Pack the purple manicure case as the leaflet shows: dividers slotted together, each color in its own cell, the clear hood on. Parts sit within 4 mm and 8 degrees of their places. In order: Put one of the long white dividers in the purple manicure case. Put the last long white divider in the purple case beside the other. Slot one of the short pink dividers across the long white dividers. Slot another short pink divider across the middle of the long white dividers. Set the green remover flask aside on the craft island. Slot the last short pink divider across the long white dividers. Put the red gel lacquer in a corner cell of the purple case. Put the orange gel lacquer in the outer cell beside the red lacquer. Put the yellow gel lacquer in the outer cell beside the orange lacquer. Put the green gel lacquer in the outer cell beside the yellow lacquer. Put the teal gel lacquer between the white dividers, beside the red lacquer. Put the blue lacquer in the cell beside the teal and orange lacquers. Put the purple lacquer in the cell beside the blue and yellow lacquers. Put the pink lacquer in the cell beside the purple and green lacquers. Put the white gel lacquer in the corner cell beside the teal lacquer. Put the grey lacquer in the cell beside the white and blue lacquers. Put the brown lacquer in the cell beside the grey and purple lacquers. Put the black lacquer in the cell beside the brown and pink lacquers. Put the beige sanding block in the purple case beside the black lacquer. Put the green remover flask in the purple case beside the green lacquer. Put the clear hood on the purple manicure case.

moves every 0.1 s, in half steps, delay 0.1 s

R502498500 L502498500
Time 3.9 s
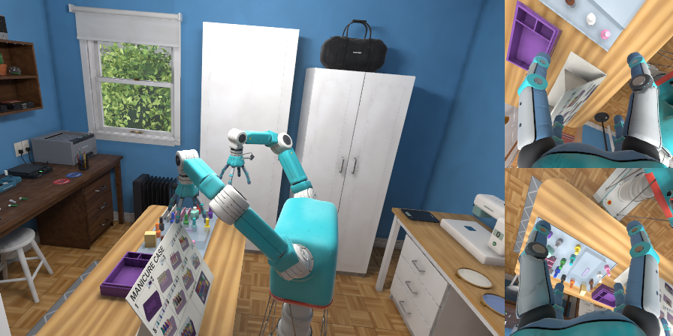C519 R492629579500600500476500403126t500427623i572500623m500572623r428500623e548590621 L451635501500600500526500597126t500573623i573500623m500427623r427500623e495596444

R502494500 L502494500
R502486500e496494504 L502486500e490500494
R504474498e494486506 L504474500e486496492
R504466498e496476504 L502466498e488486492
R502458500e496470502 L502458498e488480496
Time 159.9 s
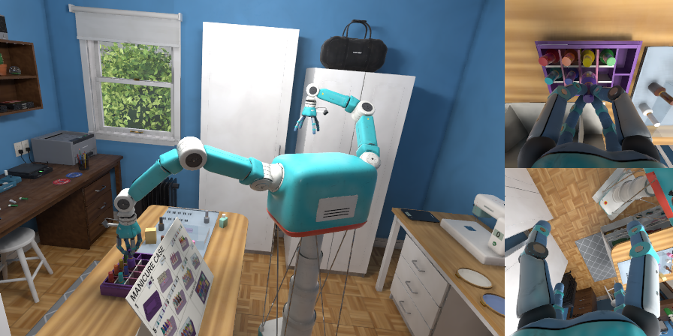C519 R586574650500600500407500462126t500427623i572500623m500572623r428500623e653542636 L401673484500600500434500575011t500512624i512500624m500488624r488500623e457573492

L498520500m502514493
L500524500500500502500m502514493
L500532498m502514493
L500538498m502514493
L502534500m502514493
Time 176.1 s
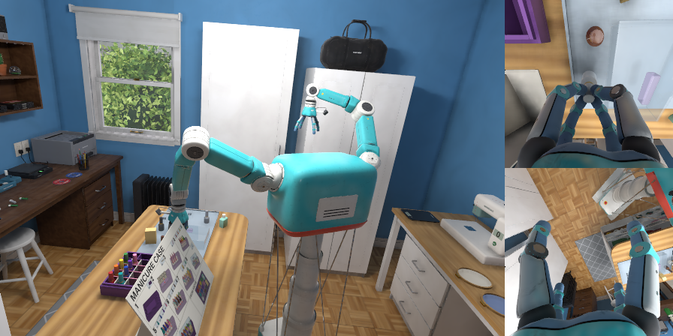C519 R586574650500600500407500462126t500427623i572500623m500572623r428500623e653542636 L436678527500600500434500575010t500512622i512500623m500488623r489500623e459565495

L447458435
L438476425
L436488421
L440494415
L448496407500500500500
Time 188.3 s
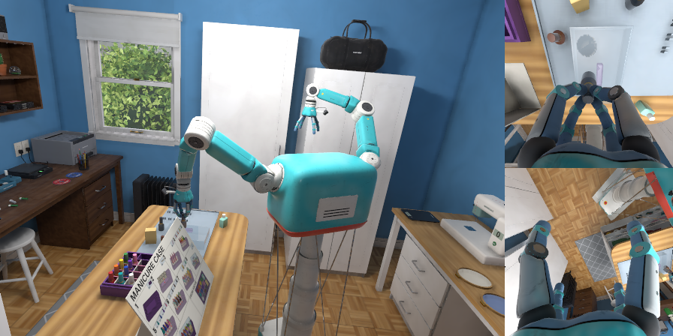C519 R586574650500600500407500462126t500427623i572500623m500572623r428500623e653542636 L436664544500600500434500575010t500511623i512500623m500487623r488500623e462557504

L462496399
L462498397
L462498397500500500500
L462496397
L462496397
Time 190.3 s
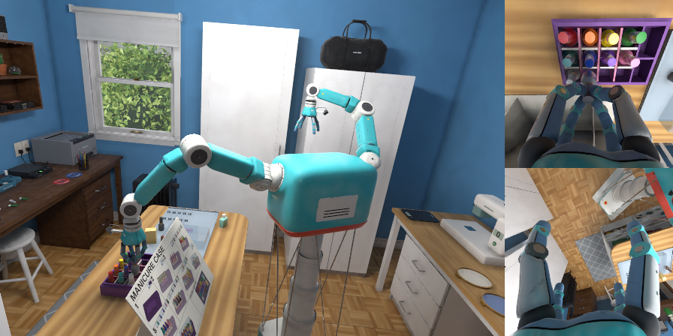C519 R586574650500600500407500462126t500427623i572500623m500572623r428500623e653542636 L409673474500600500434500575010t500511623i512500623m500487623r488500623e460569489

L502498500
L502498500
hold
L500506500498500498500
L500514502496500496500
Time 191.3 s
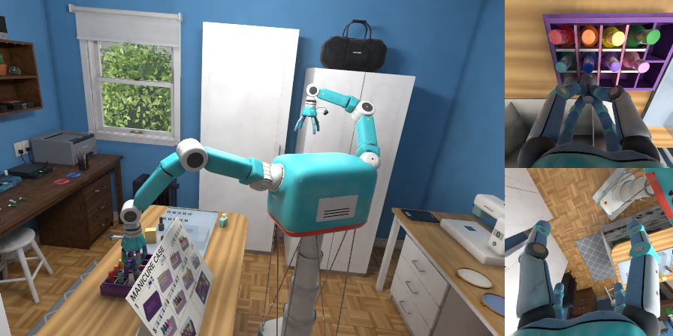C519 R586574650500600500407500462126t500427623i572500623m500572623r428500623e653542636 L409681475501600499434502575010t500511623i512500623m500487623r488500623e457574491

L500522500
L500508498
L500500498
hold
hold
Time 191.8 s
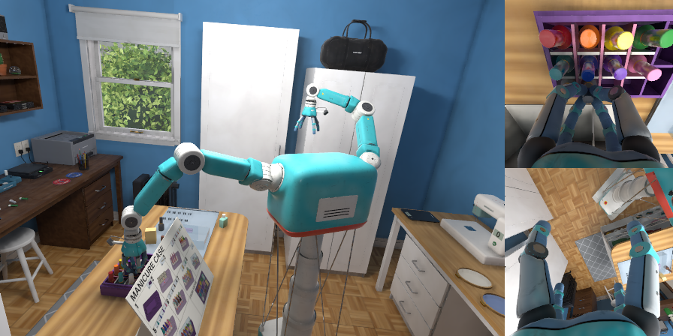C519 R586574650500600500407500462126t500427623i572500623m500572623r428500623e653542636 L409685475501600499434502575010t500511623i512500623m500487623r488500623e454578493

L502498500
Lt500492496i490499494m499513493r511499494
Lt500497499i496500498m500504498r504500498
L500496500t500501500i501500500m500499500r499500500
Lt500502500i502500500m500498500r498500500
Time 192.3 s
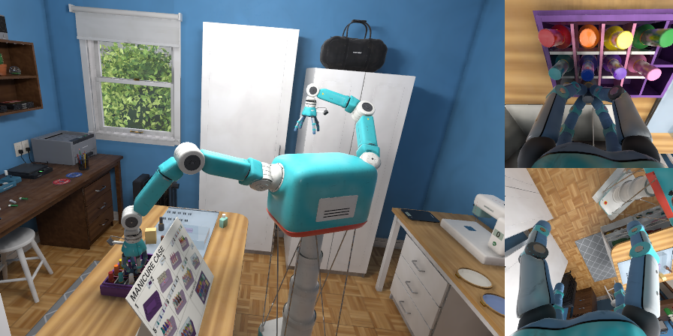C519 R586574650500600500407500462126t500427623i572500623m500572623r428500623e653542636 L409685475501600499434502575013t500512624i513500623m500486623r487500623e454578493

L500494498t500503500i503500500m500497500r497500500
L500484498t500504500i504500500m500496500r496500500
L502472500t500507500i506500500m500494500r494500500
L504460512m500496500
L507456530
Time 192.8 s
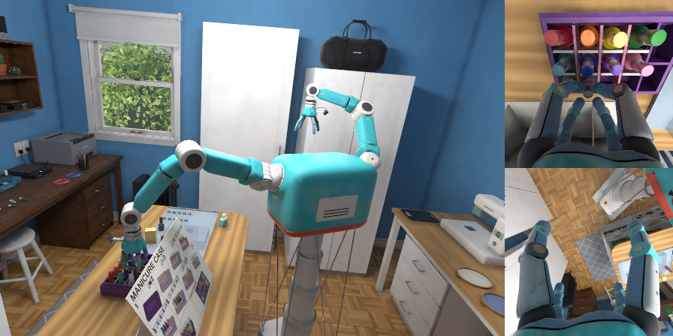C519 R586574650500600500407500462126t500427623i572500623m500572623r428500623e653542636 L409681475501600499434502575024t500518623i518500623m500481623r482500623e456576492

L509462558r498500500
L512472584
L514482598
L516490604
L516496606502500502500
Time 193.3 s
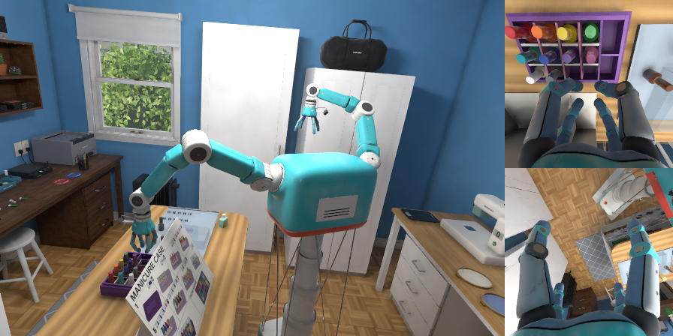C519 R586574650500600500407500462126t500427623i572500623m500572623r428500623e653542635 L413673498501600499435502576027t500520623i521500623m500479623r479500623e461566492

L516500606
L516502604
L516504598
L514506584
L511510566
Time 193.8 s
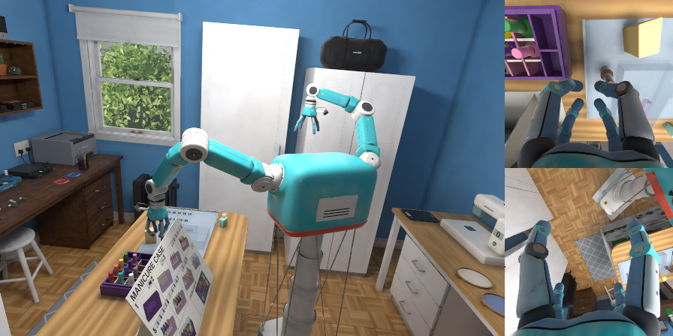C519 R586574650500600500407500462126t500427623i572500623m500572623r428500623e653542635 L417674525501600499435501576027t500520623i521500623m500479623r479500623e457568496

L507512542
L504512520
L502508506
hold
hold
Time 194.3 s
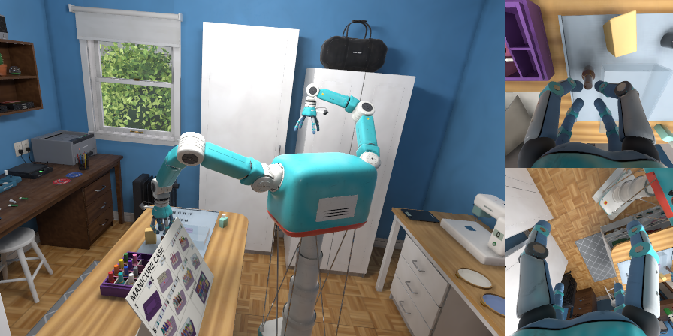C519 R586574650500600500407500462126t500427623i572500623m500572623r428500623e653542635 L418677531501600500434501576027t500520623i521500623m500479623r479500623e455571498

L500496498500500502500
hold
hold
hold
L500506498
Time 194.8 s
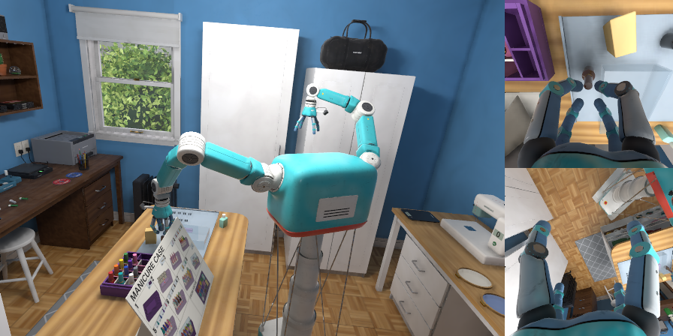C519 R586574650500600500407500462126t500427623i572500623m500572623r428500623e653542636 L418677531500600500434500576027t500520623i521500623m500479623r479500623e455570498

L500516496
L500528498
L500534500
L500528498
L500518498
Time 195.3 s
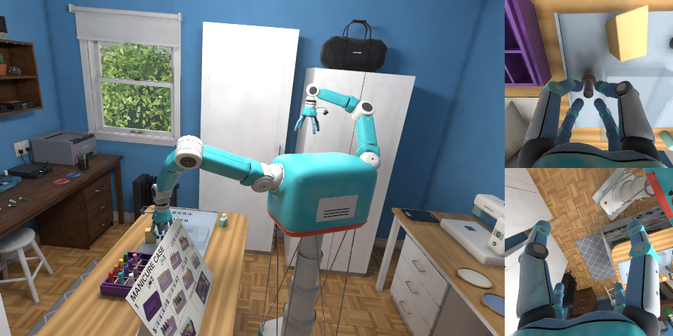C519 R586574650500600500407500462126t500427623i572500623m500572623r428500623e653542636 L418684531500600500434500575027t500520623i521500623m500479623r479500623e453575499

hold
hold
hold
Lt500494500i496500501m500506500r505500500
hold
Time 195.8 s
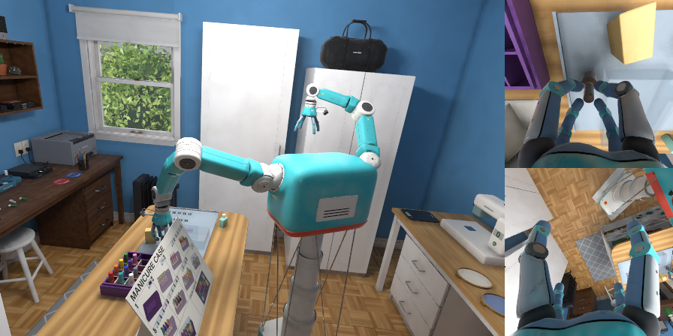C519 R586574650500600500407500462126t500427623i572500623m500572623r428500623e653542635 L418685531500600500434500576027t500520623i521500623m500480623r480500623e452576499

Lt500494500i495500500m500506500r505500500
Lt500494500i494500500m500506500r506500500
Lt500494500i494500500m500506500r506500500
Lt500498500i494500500r506500500
Lt500500499i493500499m500501499r501500499
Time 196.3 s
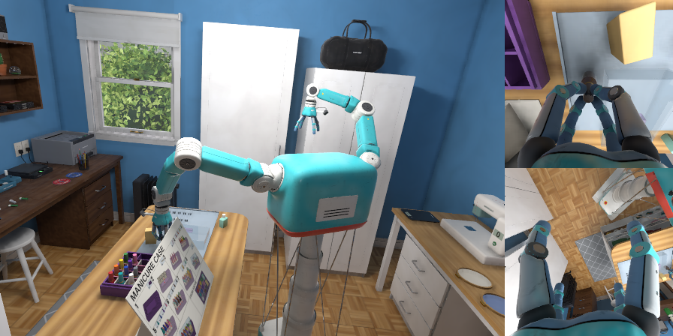C519 R586574650500600500407500462126t500427623i572500623m500572623r428500623e653542635 L418685531500600500434500576013t500512624i514500624m500486625r486500624e452576499

Lt500494497i494500497m500508496r506500497
Lt500489495i489500493m500514492r513500493
Li488500492m500515492r514500492
L502494500t500490495i488500493r514500493
L502484498r513500493
L500464494
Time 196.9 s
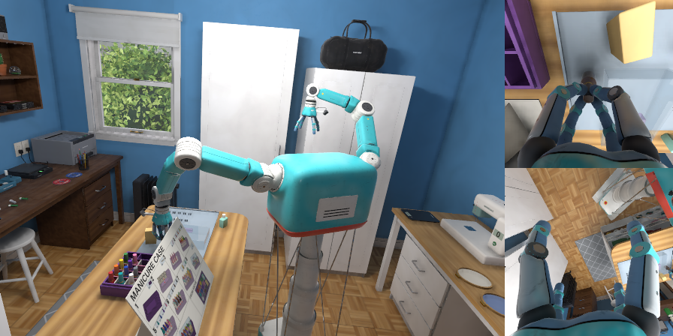C519 R586574650500600500407500462126t500427623i572500623m500572623r428500623e653542635 L418685531500600500434500576011t500511624i512500623m500487624r488500623e452576499

L498444484t500490495m500515492
L493436466
L491440442m500516492r514500493
L488454424502500498500t500489494i487500493r514500492
L486470410r515500492
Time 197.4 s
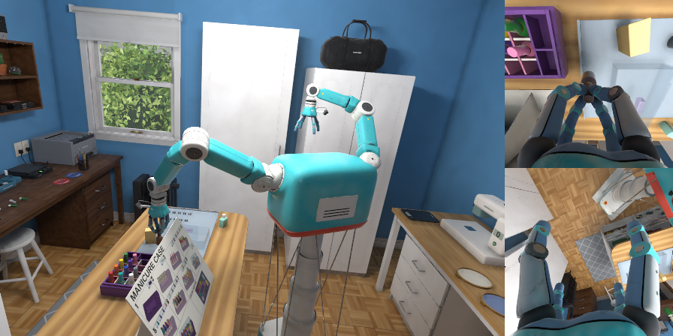C519 R586574650500600500407500462126t500427623i572500623m500572623r428500623e653542635 L416671522500600500434500576010t500511624i512500623m500487624r488500623e459566496

L484484402i486500493m500517491
L484492400e513500476
L486496402i486500492r516500491
L486498404t500488494m499518490
L486504418i485500492m499518490
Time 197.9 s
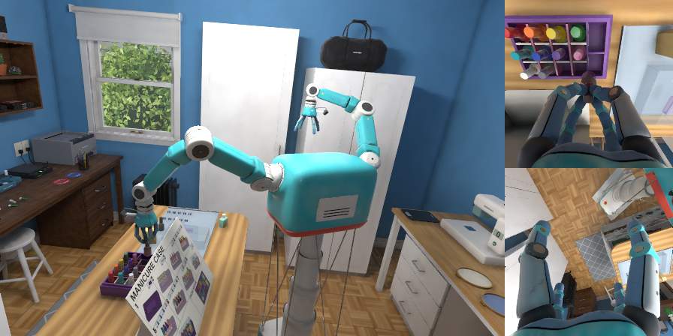C519 R586574650500600500407500462126t500427623i572500623m500572623r428500623e653542636 L412668496500600500434500575010t500511624i512500623m500487624r488500623e463563491

L491512438
L495516460t500488493i485500491m499519489r517500490
L498516482i484500491m499519489
L500512494t500487493m499519489
Lm499519489r518500490
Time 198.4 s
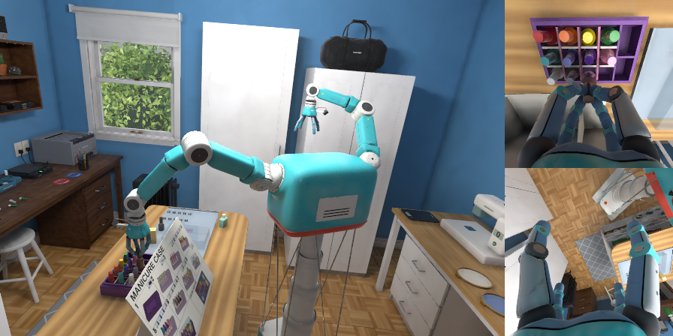C519 R586574650500600500407500462126t500427623i572500623m500572623r428500623e653542636 L410672484500600500435500576010t500511623i512500623m500487624r488500623e461567489

hold
hold
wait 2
L500504502500500502500
L500512504498500502500
L500520502
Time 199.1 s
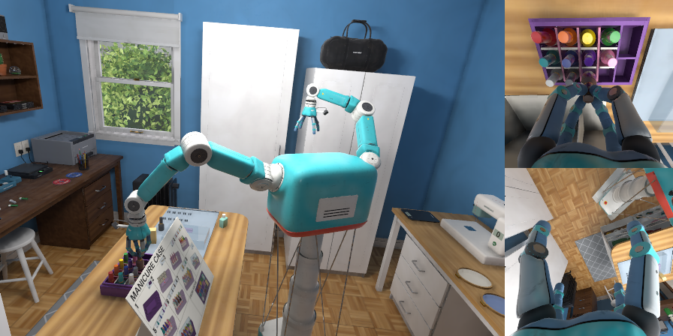C519 R586574650500600500407500462126t500427623i572500623m500572623r428500623e653542636 L410674484499600500435500576010t500511624i512500623m500487624r488500623e461568490

L498524500
L500532498
L500538500
L500532500m499519489
L500522500m499519489
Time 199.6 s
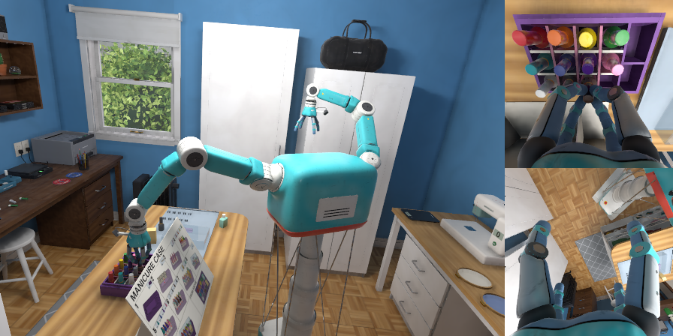C519 R586574650500600500407500462126t500427623i572500623m500572623r428500623e653542636 L410683484500600499435500576010t500511624i512500623m500487624r488500623e457573492

Lm499519489
L502500498m499519489
Lm499519489
Lm499519489
Lt500490495i488500494m499515493r513500493
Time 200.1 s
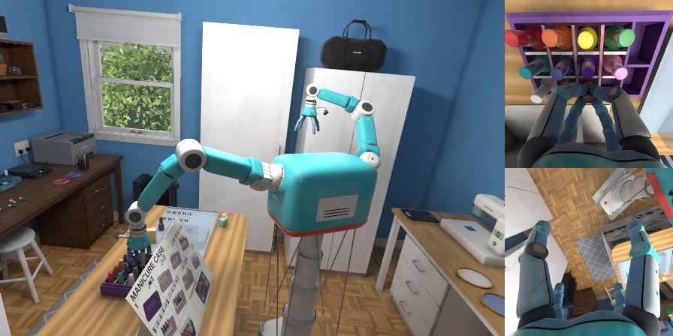C519 R586574650500600500407500462126t500427623i572500623m500572623r428500623e653542636 L410685484499600499435500576010t500511624i512500623m500487624r488500623e456575493

Lt500497498i496500498m500505498r505500498
Lt500501500i501500500m500499500r499500500
L500496500t500502500i502500500m500498500r498500500
L500494500t500503500i503500500m500497500r497500500
L502484500t500504499i504500499m500496499r496500499
L502474500t500508499i507500499m500494499r493500499
L500464510t500506500r495500500
L499458524t500504500i504500500m500497500
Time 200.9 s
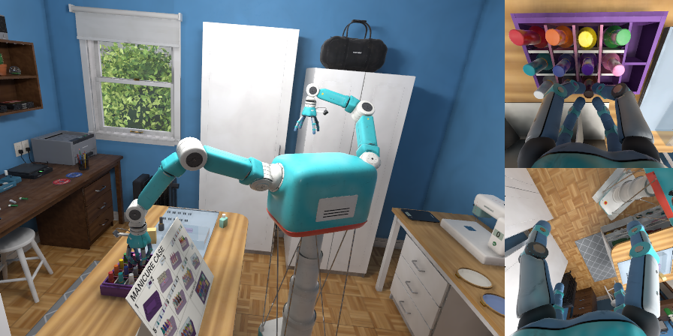C519 R586574650500600500407500462126t500427623i572500623m500572623r428500623e653542636 L410682484499600499434500576021t500517623i517500623m500482623r483500623e457573492

L497464552
L494474578
L492484594
L492490600
L494494602
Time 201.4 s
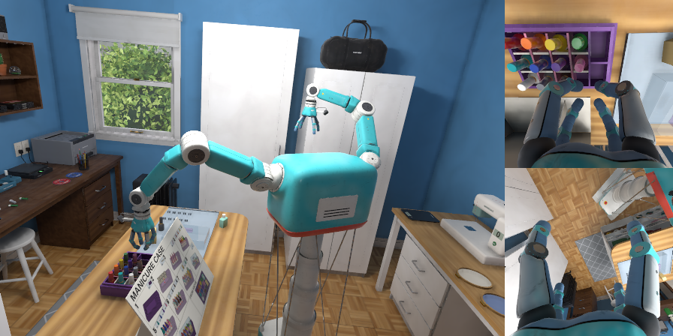C519 R586574650500600500407500462126t500427623i572500623m500572623r428500623e653542636 L408674503499600499435500576028t500521623i521500623m500479623r480500623e458568494

L494496604
L494500606
L492500606
L492498604
L492498604
